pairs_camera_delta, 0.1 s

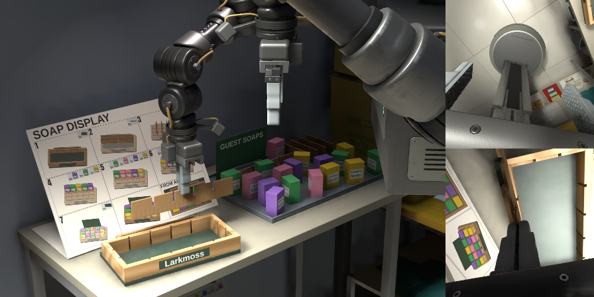R -87 89 1671, 2 93 36, 51 30 -81, 2. L 90 -72 1261, 2 93 36, 11 -36 93, 110. Base. Camera 821, -2 -93 -36

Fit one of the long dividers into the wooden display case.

R: position x=-27 y=+34 z=-35 rotation rx=-0.1 ry=+0.9 rz=+0.6 grip=-1 | L: position x=+0 y=+0 z=+0 | base forward=+0 left=+0 turn_left=+0.0
